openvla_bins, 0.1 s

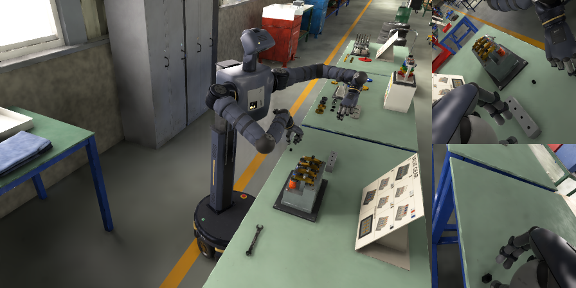R 441 -11 1779, -3 85 53, 93 -16 33, 24, tips 15 27 124, 23 66 126, 7 66 126, -10 40 66, -21 39 59. L 686 -149 1676, -3 85 52, 62 -39 67, 23, tips 15 -27 124, 24 -66 125, 6 -66 125, -9 -40 66, -21 -39 59. Base. Camera 1823, 3 -85 -53

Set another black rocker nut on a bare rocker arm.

128 129 129 128 128 128 62 128 128 128 128 128 128 128 128 128 128 128 128 128 128 128 128 128 128 128 128 128 62 128 128 128 128 128 128 128 128 128 128 128 128 128 128 128 128 128 128
